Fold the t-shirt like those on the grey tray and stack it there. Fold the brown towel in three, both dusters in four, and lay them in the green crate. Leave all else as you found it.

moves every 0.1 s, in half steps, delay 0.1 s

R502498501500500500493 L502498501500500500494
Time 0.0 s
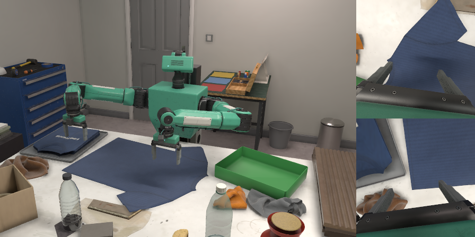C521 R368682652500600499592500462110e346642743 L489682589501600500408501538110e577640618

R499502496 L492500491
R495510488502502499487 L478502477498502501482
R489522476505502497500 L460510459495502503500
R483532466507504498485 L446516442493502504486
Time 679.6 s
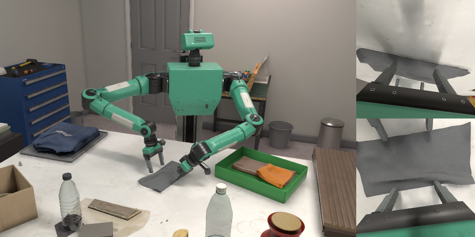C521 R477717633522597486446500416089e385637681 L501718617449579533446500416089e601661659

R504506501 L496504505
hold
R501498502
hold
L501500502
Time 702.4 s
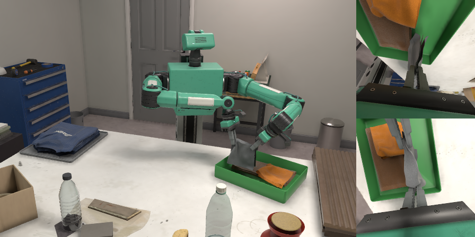C521 R575679634524596482438501421007e469620640 L595679619453581536439500421007e660641683

R494520505e500504500 L495520503
R494522505e500506500 L497522503
R496522505e504516499 L497524503
R498522506 L498522501
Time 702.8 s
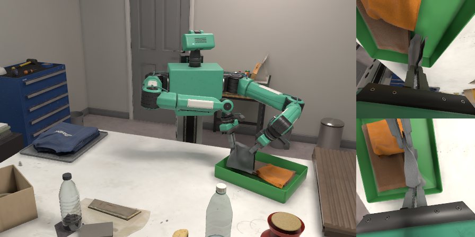C521 R575684634523596482438500421007e469622640 L594684619453581537439501421007e660644683

R500522506 L498520501498500501500
R500522508498500501500 L500522506
R503520511496500501500 L505522510498500501500
R508520515496500501500 L509520513496500501500
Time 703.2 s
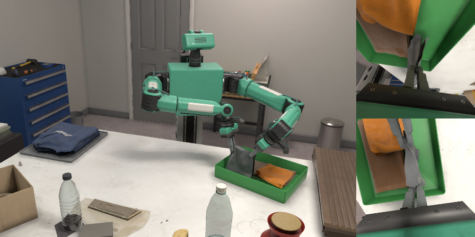C521 R575689635523596481438499421007e470624640 L594690620453581536439499421007e661646685

R509518517496500501500 L510516516
R509514517496500501500 L509514517496500499500
R509510517496500501500 L511510520494500500500
R511508520496500501500 L511508520
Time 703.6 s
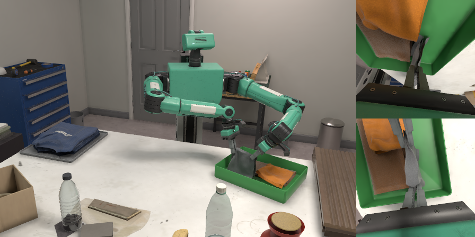C521 R578693638522595478438496421007e474626640 L597694623453582533439497421007e665648690

R515508521494500500500 L515506521496500501500
R515506521 L515506521494500500500
R514504523496500501500 L515504521
R512504522494500500500 L512504522496500501500
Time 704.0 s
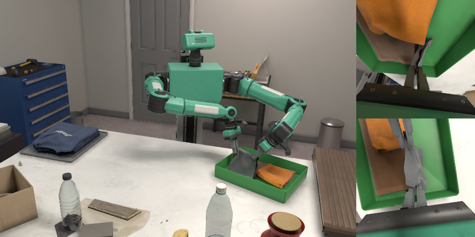C521 R582695643522594474438493422007e479626641 L601696628452583530439493421007e669648695

R513506520494500500500 L513506520494500500500
R513508520496500501500 L513508520
R511510518496500499500 L513510520496500499500
R511510518496500499500 L511512518496500501500
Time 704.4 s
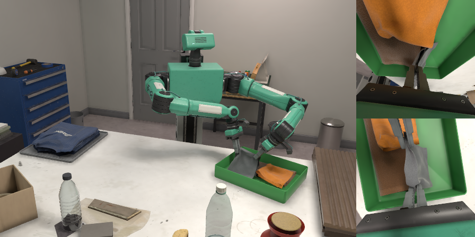C521 R584697647522593471438490422007e484627641 L604698632452583527439491421007e673648701

R511510518496500501500 L511510518496500501500
R509510517496498501500 L509510517496500499500
R507510517496498499500 L508510515496500499500
R505510512496500499500 L507508512496500501500e507494511
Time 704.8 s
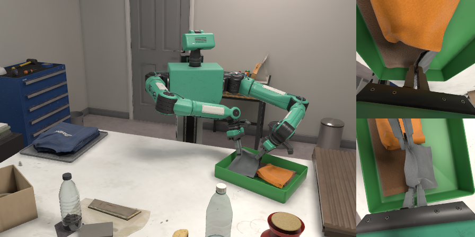C521 R587700651522592468439488422007e488628642 L606701635452584525439488422007e675649705

R503506509 L505506510
R504502507 L504502507
R501500504
hold
